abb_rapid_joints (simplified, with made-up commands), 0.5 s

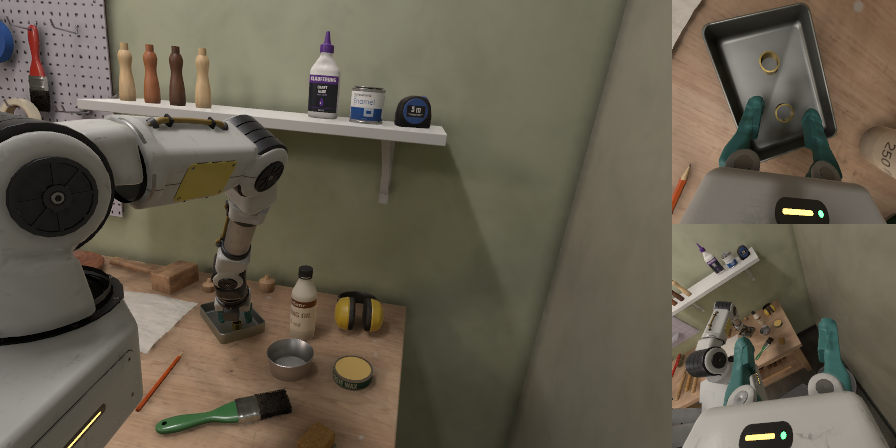R joints 73 85 138 120 137 -57 -4, 361 -57 648, 29 89 -34, 93 -34 -12, 72. L joints 64 85 -30 80 -46 -13 -91, 54 694 38, -12 50 -86, 98 22 0, 43. Torso joints 893. Camera 338 -107 552, -8 95 -31, 99 11 8
T_ROB_R: MoveAbsJ [72.9,84.7,137.6,119.7,136.6,-57.5,-3.9], v10, fine, tool0;
T_ROB_R: g_MoveTo 72.0;
T_ROB_L: MoveAbsJ [64.4,84.7,-29.7,80.1,-46.1,-13.1,-91.0], v10, fine, tool0;
T_ROB_L: g_MoveTo 43.0;
Set_torso [893.0];

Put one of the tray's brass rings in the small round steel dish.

T_ROB_L: MoveAbsJ [64.5,86.2,-29.7,78.6,-45.6,-12.9,-90.8], v20, fine, tool0;
